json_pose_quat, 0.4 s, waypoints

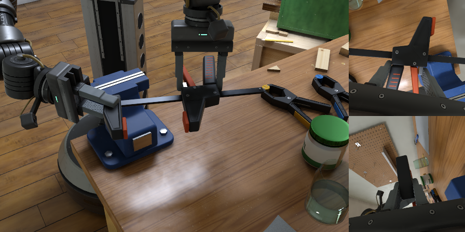R 674 312 162, 20 98 -4, -8 -3 -100, 26. L 575 457 172, 20 4 -98, 25 -97 1, 66. Camera 1180 551 620, -73 -17 -66, -23 97 0
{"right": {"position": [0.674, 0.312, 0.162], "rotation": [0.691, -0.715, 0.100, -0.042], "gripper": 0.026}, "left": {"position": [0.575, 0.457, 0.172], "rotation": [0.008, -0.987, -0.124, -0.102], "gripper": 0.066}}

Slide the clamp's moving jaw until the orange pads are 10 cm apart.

{"right": {"position": [0.678, 0.304, 0.161], "rotation": [0.688, -0.718, 0.099, -0.047], "gripper": 0.066}, "left": {"position": [0.573, 0.462, 0.173], "rotation": [0.010, -0.986, -0.134, -0.100], "gripper": 0.056}}
